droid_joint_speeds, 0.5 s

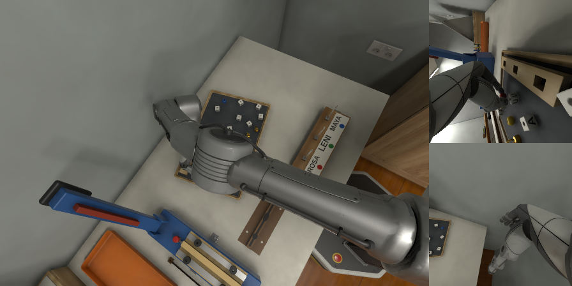R joints 108 49 -65 87 -100 92 -118, 623 -40 461, 0 0 -100, 100 0 0, 104, tips 9 -10 133, 25 112 135, 7 113 135, -11 113 131. L joints 80 44 -124 46 -75 104 -88, 547 434 26, -72 -11 -68, 15 -99 0, 4, tips 16 -36 134, 17 -64 136, 7 -48 69, -11 -45 62. Torso joints 707. Camera 331 442 778, 34 -12 -93, -63 -77 -13

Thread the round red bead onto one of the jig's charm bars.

[0.00, 0.00, 0.00, 0.00, 0.00, 0.00, 0.00, 0.00, 0.000, 0.000, 0.000, 0.000, 0.000, 0.000, 0.000, 0.000, 0.000, 0.000, 0.000, 0.000, -0.02, -0.01, 0.00, -0.02, 0.00, -0.01, 0.00, 0.96, -0.008, 0.018, 0.004, -0.002, -0.019, 0.005, 0.000, 0.000, 0.000, 0.000, 0.000, 0.000, 0.000]
